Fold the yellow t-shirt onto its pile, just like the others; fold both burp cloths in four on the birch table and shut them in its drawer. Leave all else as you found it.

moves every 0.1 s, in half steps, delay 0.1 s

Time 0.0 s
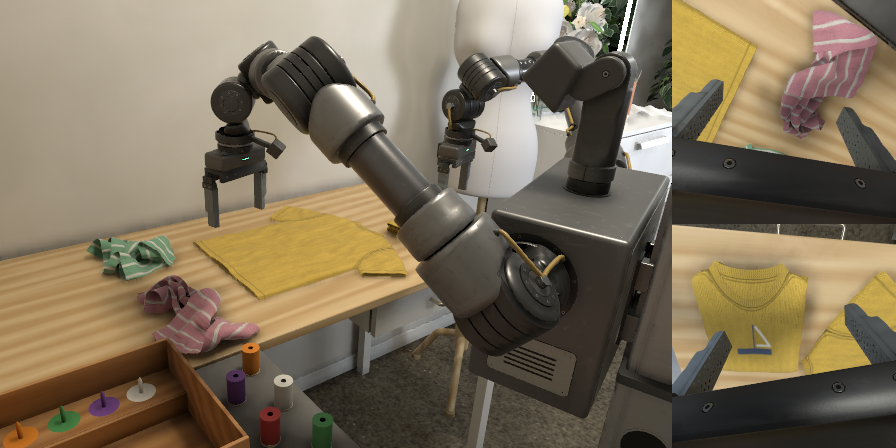C523 R572614573500600500441500419110e632537587 L454603500500600500441500419110e489532445

hold
B505500497
B517500491
B533499483
B546499475
B554499472
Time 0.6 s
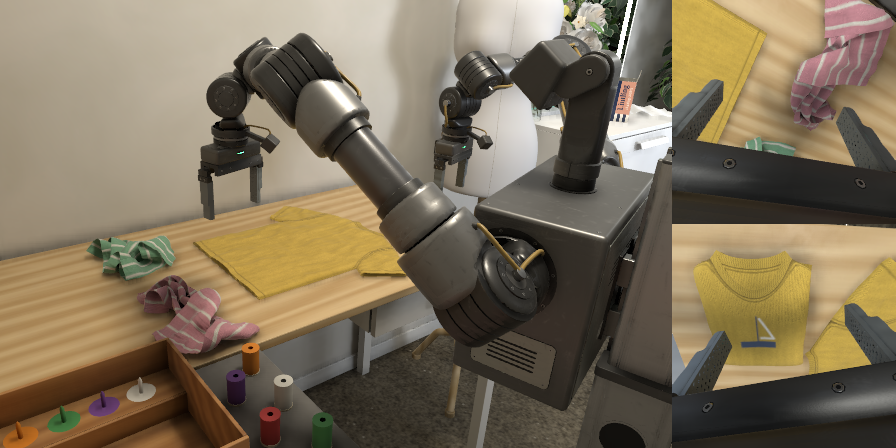C523 R569614581500600500437500422110e629537593 L448602513500600501438500422110e479532457

R498502504 B554499473
L503498500 B548499475
B537499480
L502496496 B520500489
L502496493
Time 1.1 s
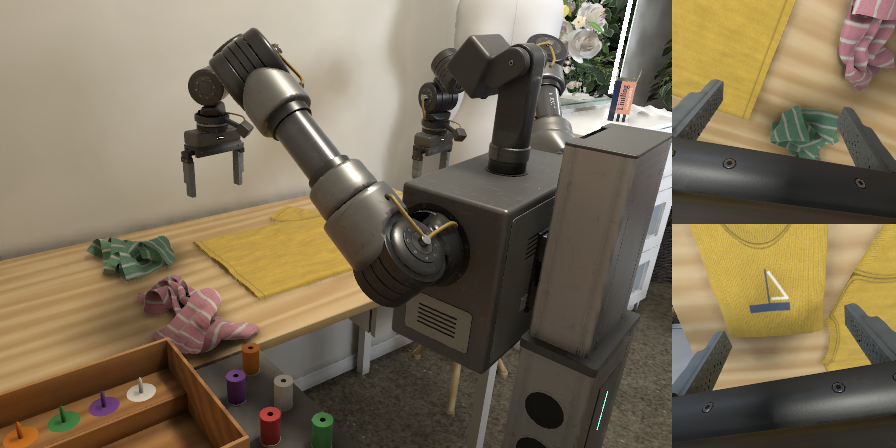C523 R562615598501600500432500427110e623537604 L436603540500600500432500427110e464532481

hold
R502496493
hold
hold
hold
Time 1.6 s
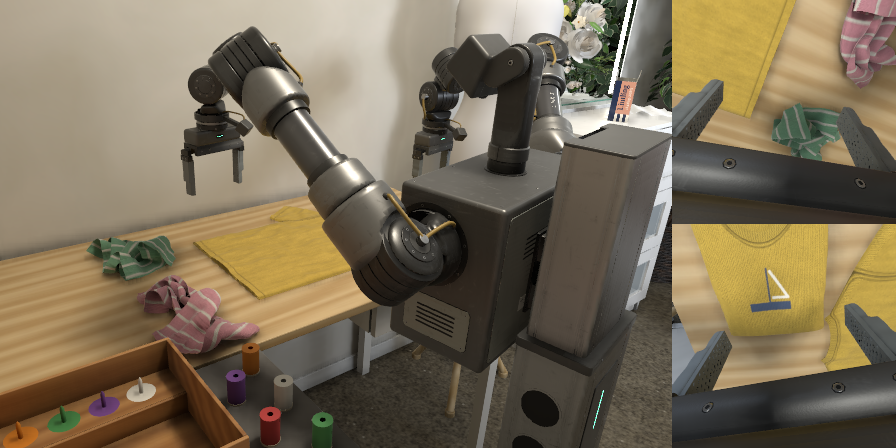C523 R562614597500600500432500427110e623537604 L436603539500600500432500427110e464532480

hold
hold
R500496500 L500496500
R498486501e500484500 L498486501e500484500
R500468500e500468500 L500468500e500468500
